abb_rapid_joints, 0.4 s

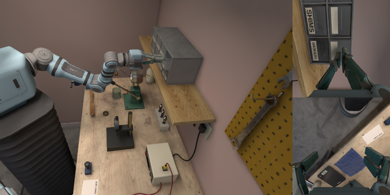R joints 70 0 45 0 -115 0, 553 -212 227, 0 0 -100, 0 100 0, 120. L joints 52 32 105 -22 -82 -65, 522 526 523, 64 77 -3, 2 2 100, 3. Torso joints 488. Camera 859 -161 928, -36 66 -66, 83 56 10
T_ROB_R: MoveAbsJ [69.7,0.0,45.3,-0.1,-115.0,0.0], vmax, fine, tool0;
T_ROB_R: g_MoveTo 120.0;
T_ROB_L: MoveAbsJ [51.7,32.4,105.3,-21.8,-82.3,-65.3], vmax, fine, tool0;
T_ROB_L: g_MoveTo 2.7;
Set_torso [488.0];

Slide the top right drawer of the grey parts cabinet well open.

T_ROB_L: MoveAbsJ [49.7,30.8,114.9,-23.4,-90.0,-68.0], vmax, fine, tool0;
T_ROB_L: g_MoveTo 0.0;
